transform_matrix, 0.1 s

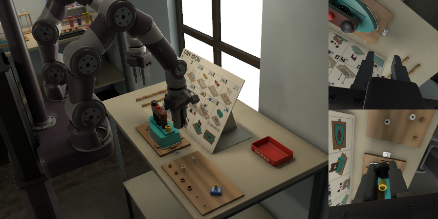R 382 -179 961, 0 1 -100, -92 -39 0, 23. L 364 87 1037, 1 1 -100, -38 92 0, 33. Base. Camera -113 -1151 1664, 36 79 -51, 88 -46 -10
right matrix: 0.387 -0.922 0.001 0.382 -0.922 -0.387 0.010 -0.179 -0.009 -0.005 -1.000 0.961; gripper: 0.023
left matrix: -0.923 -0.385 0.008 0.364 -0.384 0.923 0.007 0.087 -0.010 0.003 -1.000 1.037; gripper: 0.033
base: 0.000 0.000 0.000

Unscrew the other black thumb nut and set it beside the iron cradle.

right matrix: 0.170 -0.985 0.003 0.388 -0.985 -0.170 -0.003 -0.223 0.003 -0.002 -1.000 0.933; gripper: 0.000
left matrix: -0.923 -0.384 0.007 0.364 -0.384 0.923 0.000 0.053 -0.007 -0.003 -1.000 1.035
